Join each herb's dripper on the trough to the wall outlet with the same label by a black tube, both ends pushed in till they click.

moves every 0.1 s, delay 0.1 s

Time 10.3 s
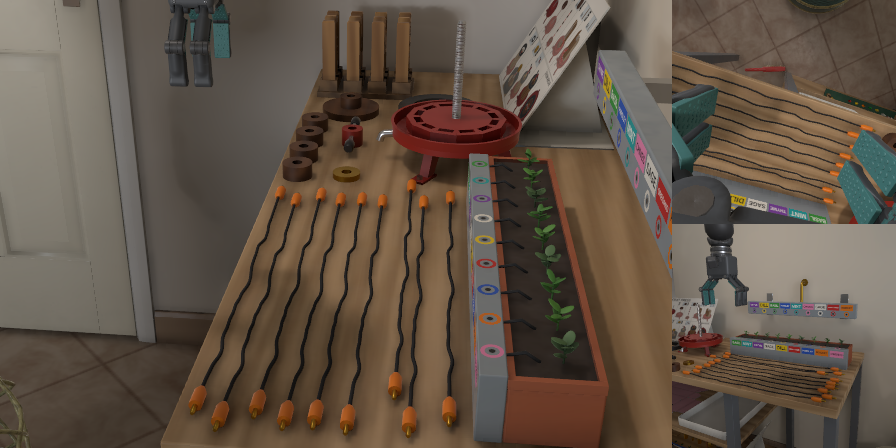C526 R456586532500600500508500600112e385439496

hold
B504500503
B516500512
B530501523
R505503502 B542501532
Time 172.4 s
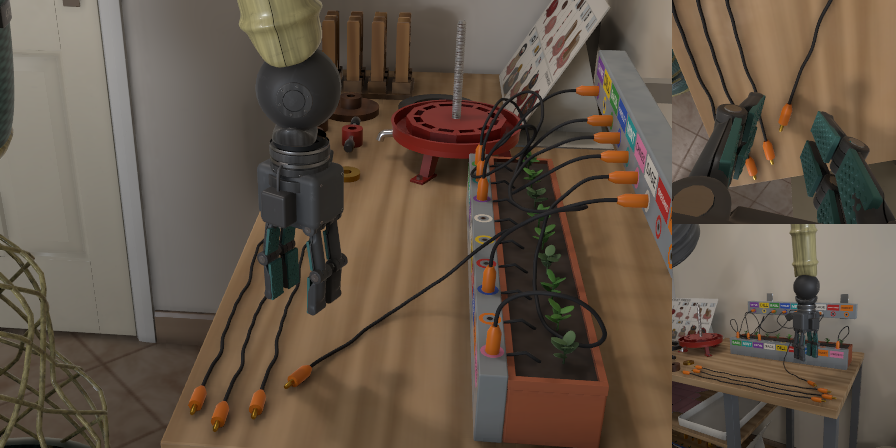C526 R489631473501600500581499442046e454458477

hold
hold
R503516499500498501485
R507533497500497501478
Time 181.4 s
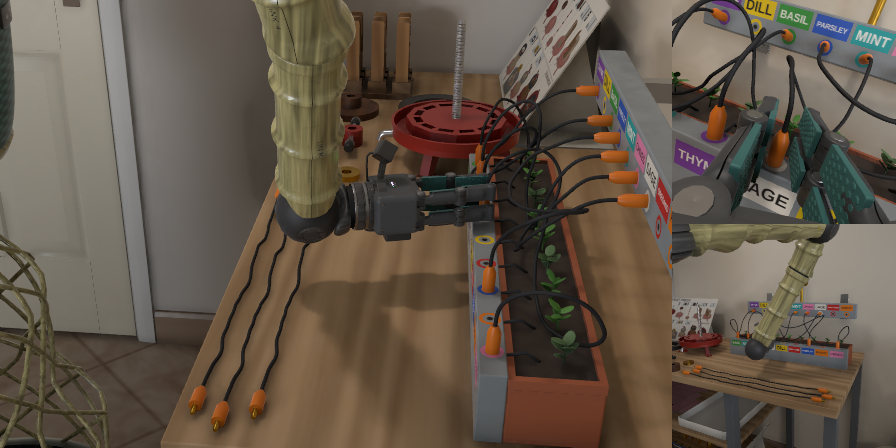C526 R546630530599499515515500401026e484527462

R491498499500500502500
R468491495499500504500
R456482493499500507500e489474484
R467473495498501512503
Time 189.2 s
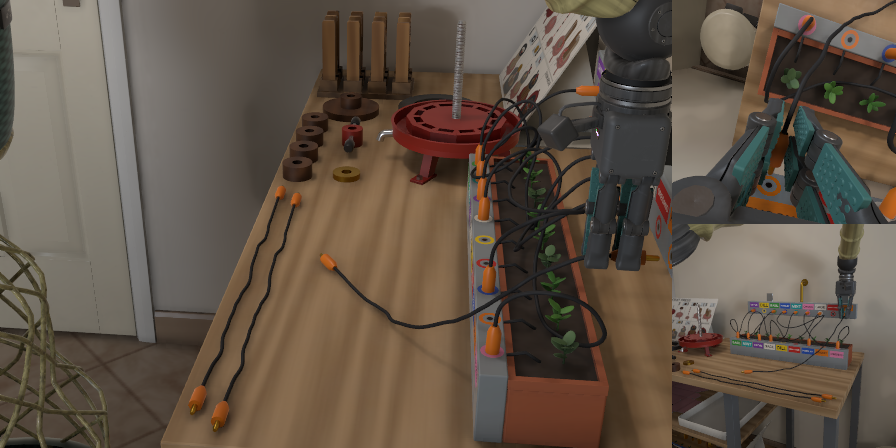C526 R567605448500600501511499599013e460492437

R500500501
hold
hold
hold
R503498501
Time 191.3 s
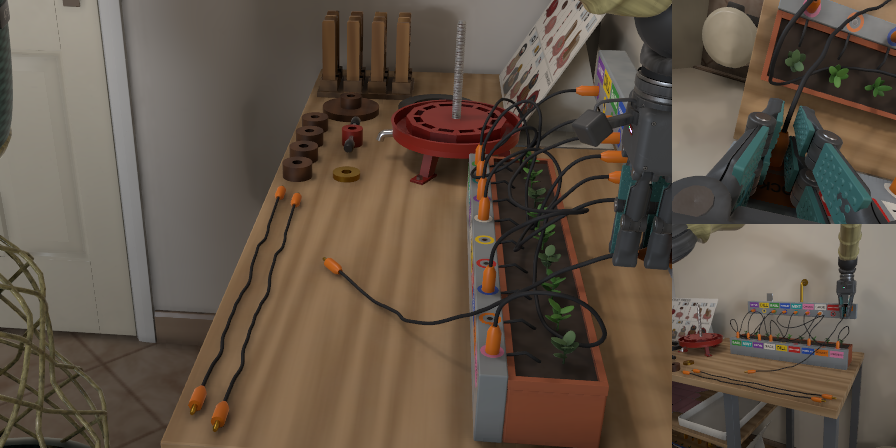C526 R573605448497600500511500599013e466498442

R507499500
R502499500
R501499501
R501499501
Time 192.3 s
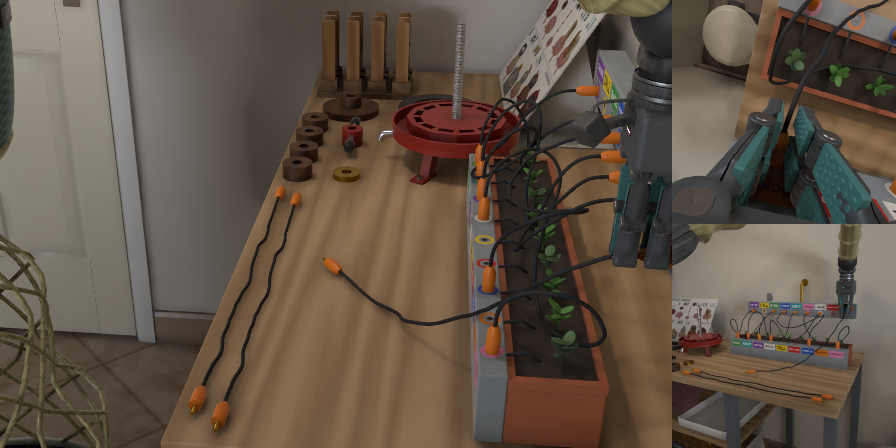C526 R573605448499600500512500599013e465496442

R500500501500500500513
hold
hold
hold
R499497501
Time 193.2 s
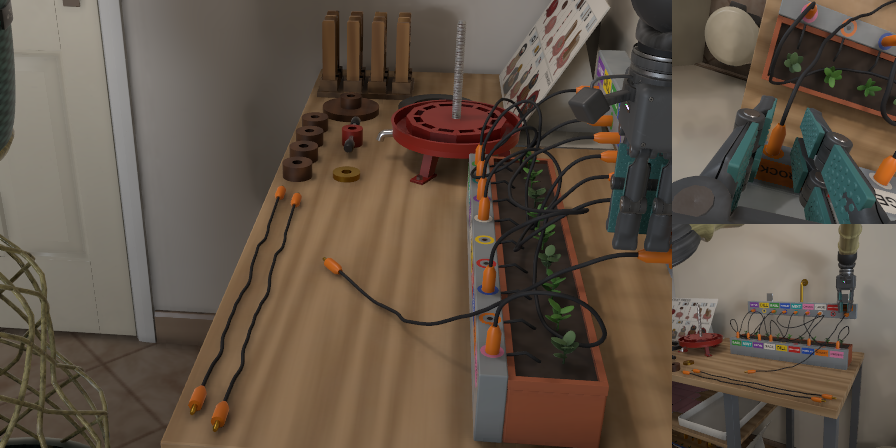C526 R572596449499600500509500600027e462490441

R463498542499467500500
R465504543500466501503
R463505544501465501500
R462504545501465501503e489492491
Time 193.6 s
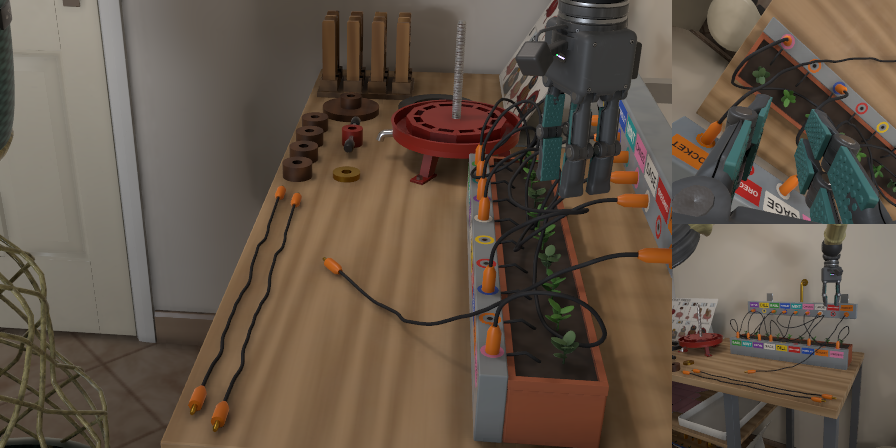C526 R557591465500600498466501594035e453480438

R462504545501466501500e491495491
R464505543501466500503e493496494
R464507543500465500500e495497497
R464505544500466501503e497498498
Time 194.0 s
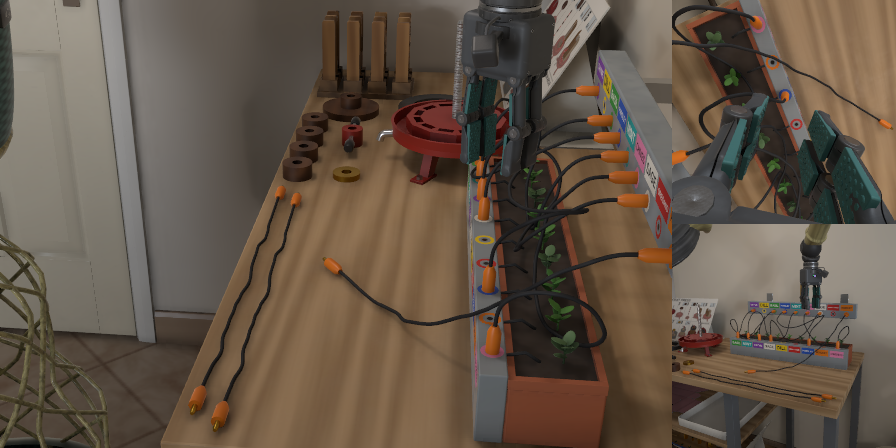C526 R541593484501600499424501565040e449477435

R463505544501466501500
R463506544501466501500
R463515543501466501500
R465525542501467501500e513510508
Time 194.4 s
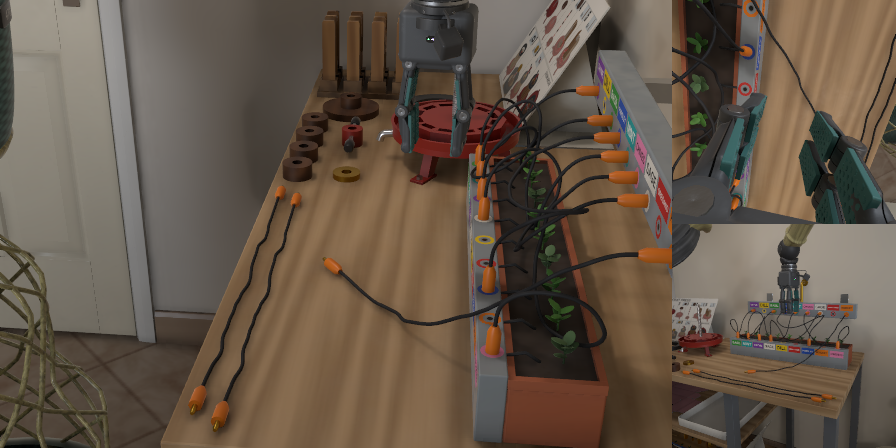C526 R525596503501600499402501518043e448475435

R467536539501469501500e519516511
R470544535501472501503e523517517
R473549531501476500500e526519521
R476552529500479500500e528523523
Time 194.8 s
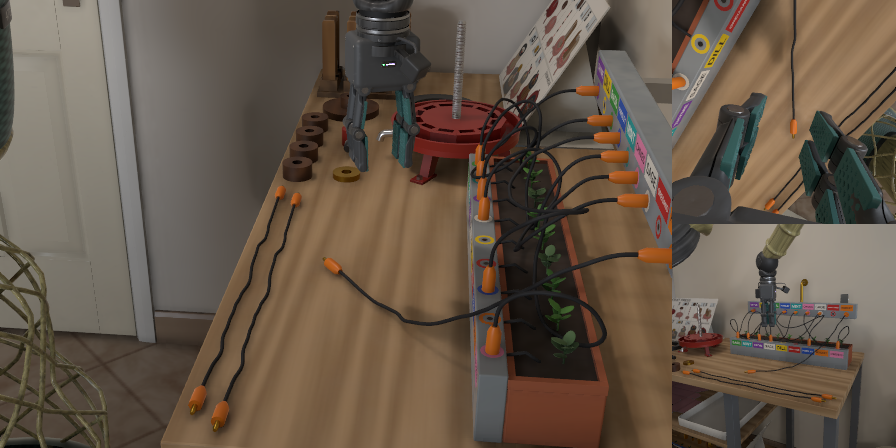C526 R511610519500600500404500472044e456480442

R480547524500482500500
R484539518501486500500
R490522510501492500500
R496508503
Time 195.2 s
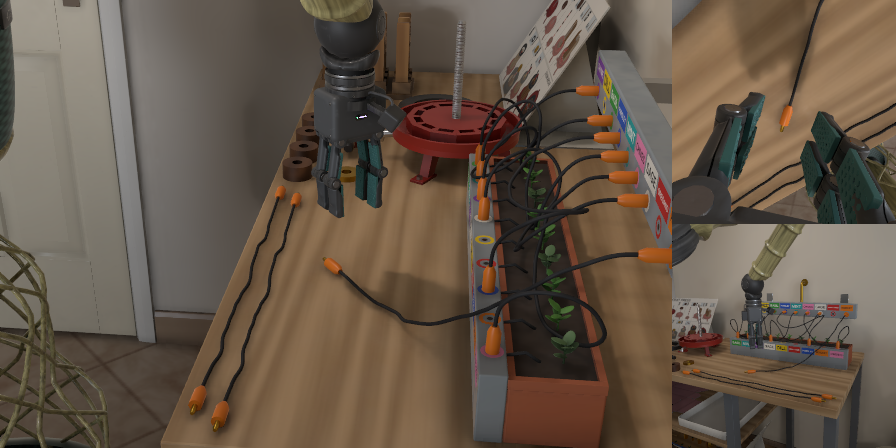C526 R503630530500600500415500447046e466489452

hold
R500500501
R500501501500500500485
R499513499500501500500
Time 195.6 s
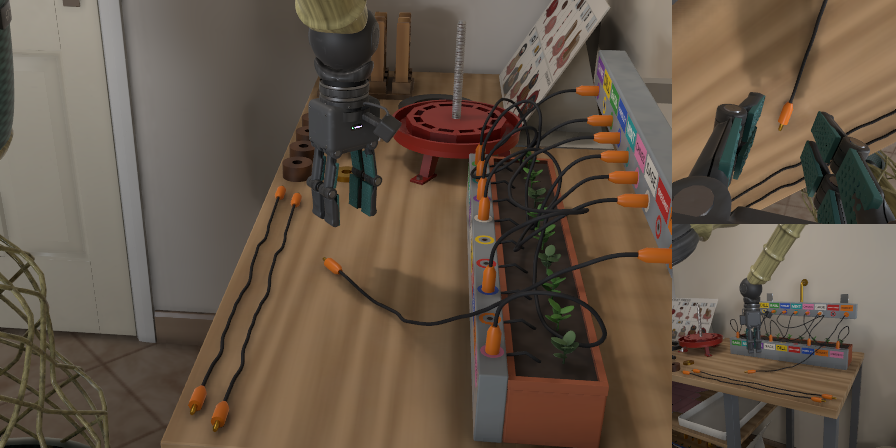C526 R502633531500600500417500445046e468490453

R497529496500503501478e511517505
R497538495500503501500e514523506
R498540496500503500500e514522508
R499532498
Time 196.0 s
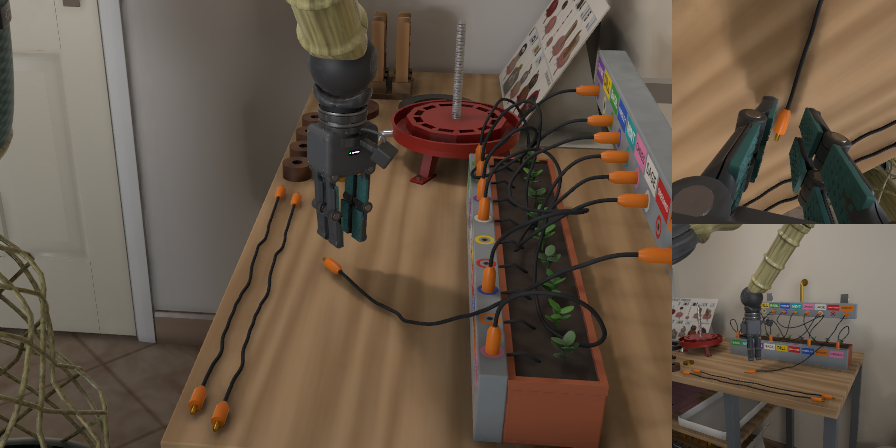C526 R501643530499600500415499447024e472496455

R498522500
R499513501
R500510500
R501507500
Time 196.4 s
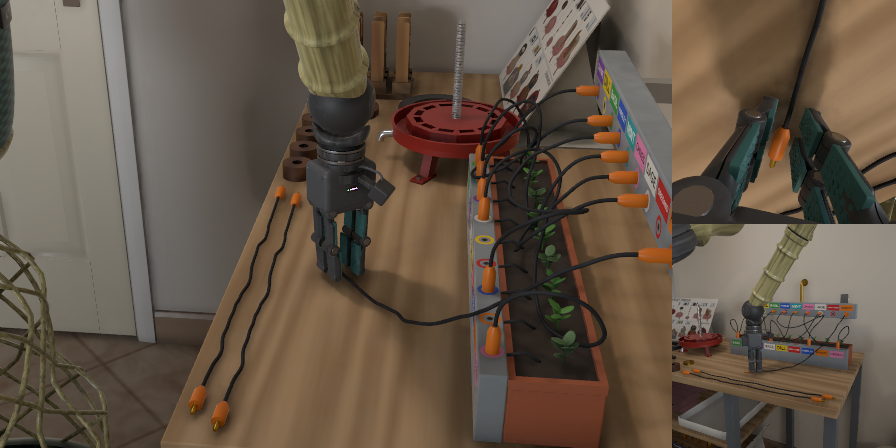C526 R500654529500600500414500448024e476502459

R500504500
R499502500500500500476
hold
hold
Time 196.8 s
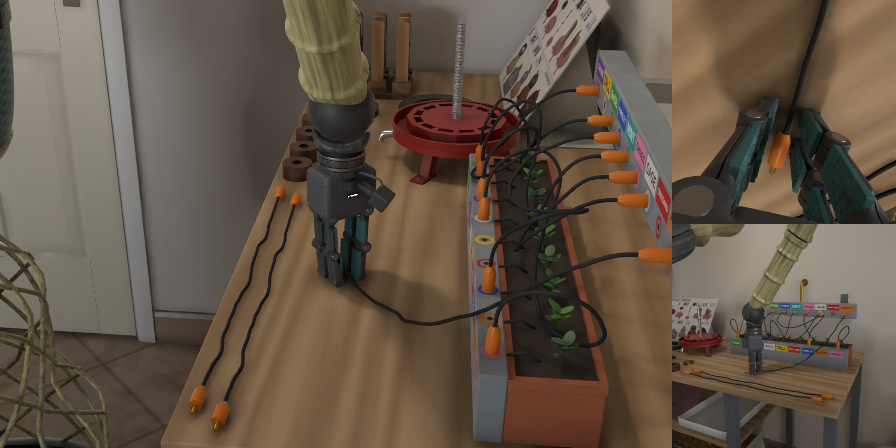C526 R501656529500600500414500449020e476503460

hold
hold
hold
R503487495497500499500
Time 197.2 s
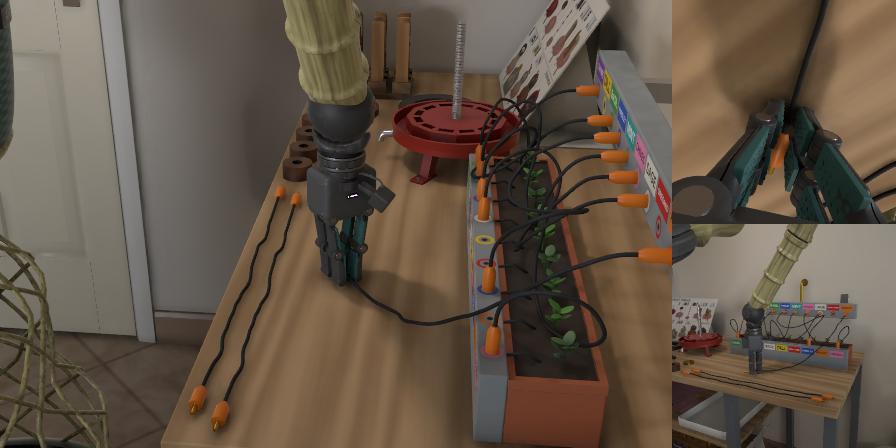C526 R501656529500600500414500449013e476503460

R506472489494499497500e490475501
R510455485491498494500e484461503
R512446481488498493500e480454508
R514442478486499492500e477452510
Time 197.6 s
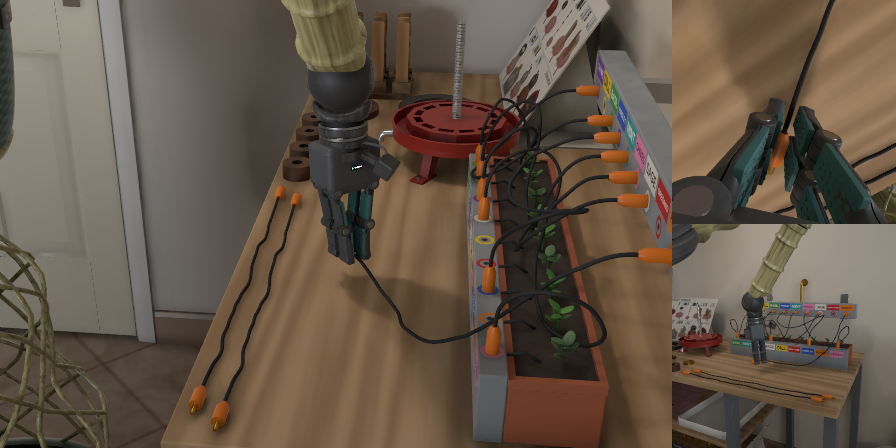C526 R504642524506599491415501447013e472493460

R514443476485499491500e475453511
R517445473484498490500
R519447469482498489500
R522452465479498487500e479462529
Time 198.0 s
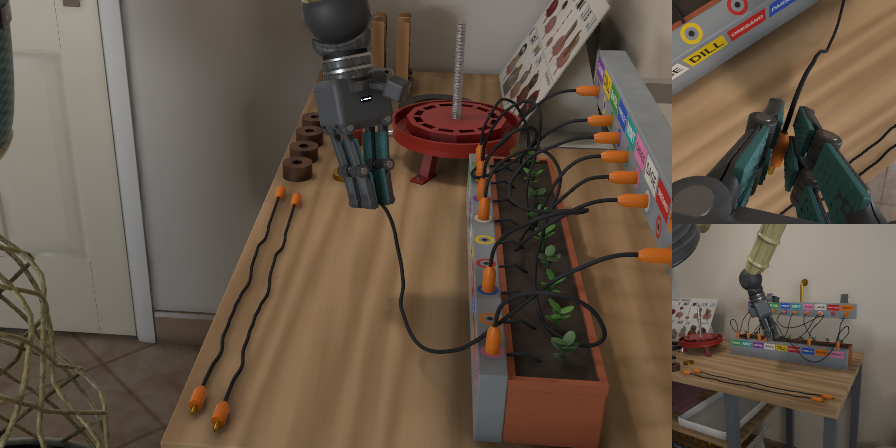C526 R511618512520593471417501445013e461473464

R525457460476497485500e484469535
R528466455474497483500e492478542
R530471452473497481500e500488547
R531475452473497479500e508498547
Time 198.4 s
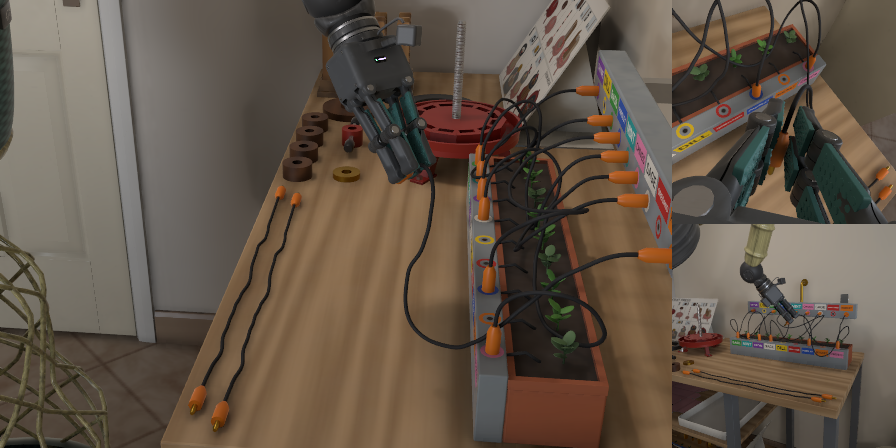C526 R521601494541571443419499442013e454460477

R530478453473496479500e514508545
R528490456474496480500e525524542
R525504463476495481500e534539538
R520522475481494484500e539551533
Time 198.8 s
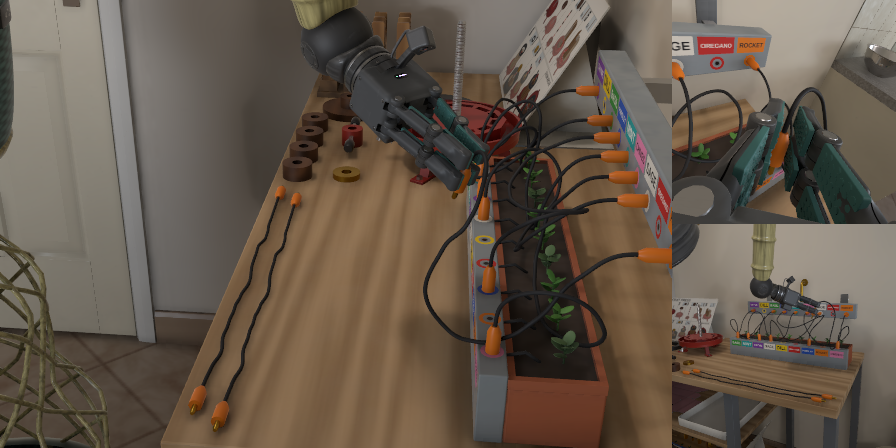C526 R534595474559532426422500438013e460462494

R514538487486494488500e539559527
R508548496490495491500e537564521
R505552500492495493500e533564517
R503546501495496495500e525556513
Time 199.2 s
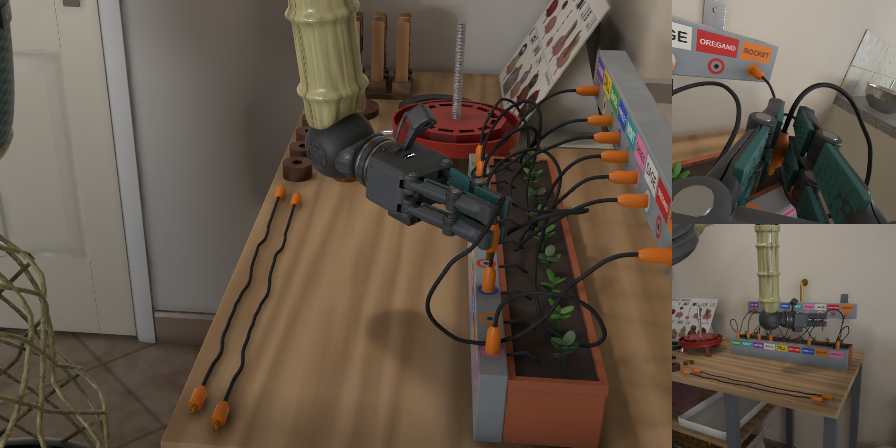C526 R539611469568507427427500432013e476486506

R502536501497497497500e516542510
R501519502498498498500e508524505
R500506501
R499500500
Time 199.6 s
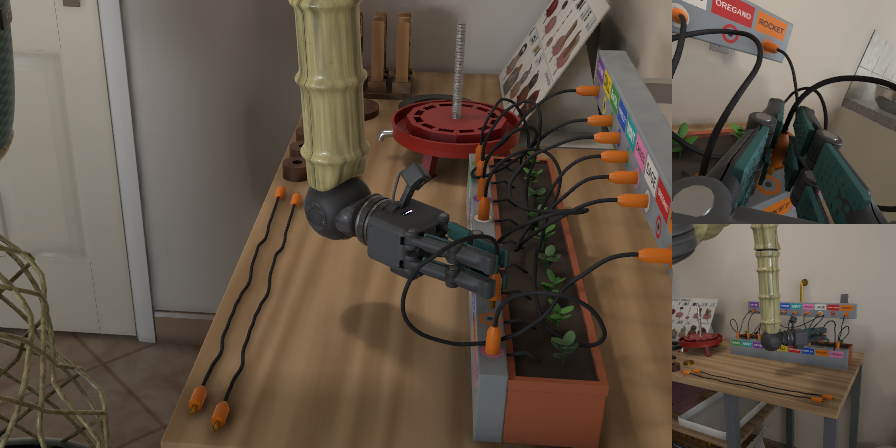C526 R541624470571500430430500429013e484504510

hold
hold
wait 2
R500498500
hold
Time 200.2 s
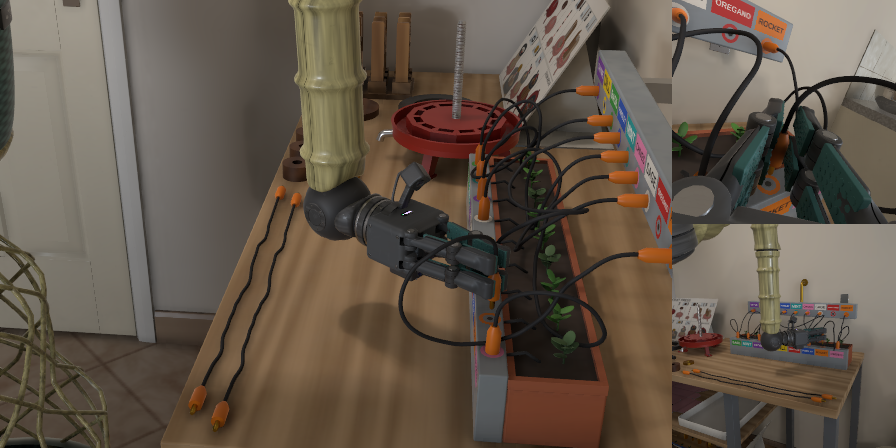C526 R540624470571500430430500429013e484505510

hold
hold
R499505500
R498510500500499500500
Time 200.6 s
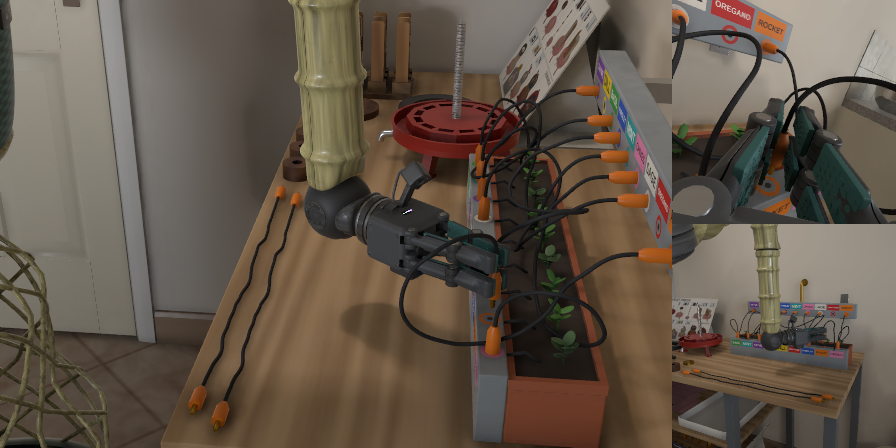C526 R540624469571500430430500429013e484504510

R498510500
R500507500
R500506500
R500507500
